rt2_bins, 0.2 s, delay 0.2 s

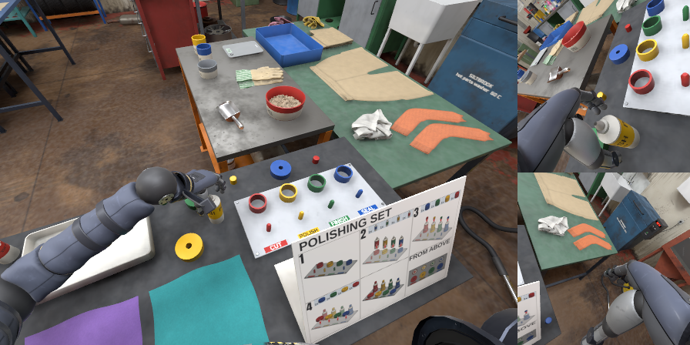R 290 -559 1262, 0 0 -100, 79 -61 0, 96, tips 15 -12 123, 21 106 124, 4 106 125, -13 107 122, -28 104 102. L 475 92 953, 0 0 -100, -84 54 0, 71, tips 15 -4 124, 24 -90 125, 6 -90 125, -10 -41 66, -22 -39 60. Base. Head -6 51. Camera 125 -8 1503, 62 -6 -78, -10 -99 0

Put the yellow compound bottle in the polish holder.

0 128 128 128 128 128 128 0 128 128 128 128 128 128 128 128 128 128 128 128 128 128 128 128 128 124 128 128 128 67 128 128 128 128 128 128 128 128 128 128 128 128 128 128 128 128 128 128 128 128
